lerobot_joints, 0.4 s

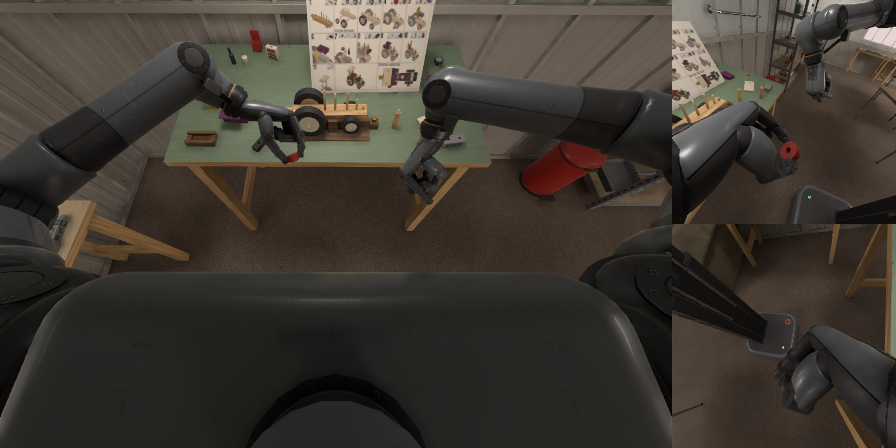R joints 58 68 -71 115 107 -90 -8, 367 -217 1012, -64 -49 -59, 0 77 -64, 0, tips 23 44 80, 24 48 124, 6 44 75, -13 40 66. L joints 36 61 -39 108 116 -68 0, 455 102 1058, -64 -35 -69, -57 82 10, 10, tips 16 -27 123, 25 -62 125, 6 -45 64, -14 -43 57. Torso joints 776. Base. Head 0 69. Camera 109 2 1505, 36 0 -93, 0 -100 0
{"right_j1.pos": 57.9, "right_j2.pos": 68.4, "right_j3.pos": -70.8, "right_j4.pos": 115.1, "right_j5.pos": 106.8, "right_j6.pos": -90.3, "right_j7.pos": -8.2, "right_grip.pos": 0, "right_thumb_x.pos": 23.3, "right_thumb_y.pos": 43.9, "right_thumb_z.pos": 80.5, "right_index_x.pos": 23.5, "right_index_y.pos": 47.5, "right_index_z.pos": 124.0, "right_middle_x.pos": 5.6, "right_middle_y.pos": 43.5, "right_middle_z.pos": 75.0, "right_ring_x.pos": -13.1, "right_ring_y.pos": 40.3, "right_ring_z.pos": 66.5, "left_j1.pos": 35.5, "left_j2.pos": 61.5, "left_j3.pos": -38.5, "left_j4.pos": 108.1, "left_j5.pos": 116.1, "left_j6.pos": -68.1, "left_j7.pos": -0.5, "left_grip.pos": 11, "left_thumb_x.pos": 16.4, "left_thumb_y.pos": -26.5, "left_thumb_z.pos": 123.3, "left_index_x.pos": 24.9, "left_index_y.pos": -62.0, "left_index_z.pos": 124.9, "left_middle_x.pos": 5.6, "left_middle_y.pos": -44.8, "left_middle_z.pos": 63.7, "left_ring_x.pos": -13.6, "left_ring_y.pos": -43.0, "left_ring_z.pos": 56.6, "t1.pos": 776.2, "forward.pos": 0.0, "left.pos": 0.0, "turn_left.pos": 0.0, "pan.pos": 0.1, "tilt.pos": 68.7}

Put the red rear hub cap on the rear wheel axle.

{"right_j1.pos": 58.1, "right_j2.pos": 67.6, "right_j3.pos": -70.9, "right_j4.pos": 113.7, "right_j5.pos": 106.9, "right_j6.pos": -90.7, "right_j7.pos": -8.8, "right_grip.pos": 0, "right_thumb_x.pos": 23.8, "right_thumb_y.pos": 44.1, "right_thumb_z.pos": 80.1, "right_index_x.pos": 23.6, "right_index_y.pos": 47.2, "right_index_z.pos": 124.2, "right_middle_x.pos": 5.6, "right_middle_y.pos": 43.3, "right_middle_z.pos": 75.2, "right_ring_x.pos": -13.0, "right_ring_y.pos": 40.5, "right_ring_z.pos": 66.9, "left_j1.pos": 36.2, "left_j2.pos": 60.6, "left_j3.pos": -38.9, "left_j4.pos": 106.5, "left_j5.pos": 116.1, "left_j6.pos": -68.7, "left_j7.pos": -0.7, "left_grip.pos": 0, "left_thumb_x.pos": 20.6, "left_thumb_y.pos": -45.6, "left_thumb_z.pos": 118.2, "left_index_x.pos": 22.9, "left_index_y.pos": -44.6, "left_index_z.pos": 118.4, "left_middle_x.pos": 5.6, "left_middle_y.pos": -44.8, "left_middle_z.pos": 63.6, "left_ring_x.pos": -13.4, "left_ring_y.pos": -42.6, "left_ring_z.pos": 56.6, "t1.pos": 776.2, "forward.pos": 34.7, "left.pos": 0.1, "turn_left.pos": 0.3, "pan.pos": 0.1, "tilt.pos": 68.5}
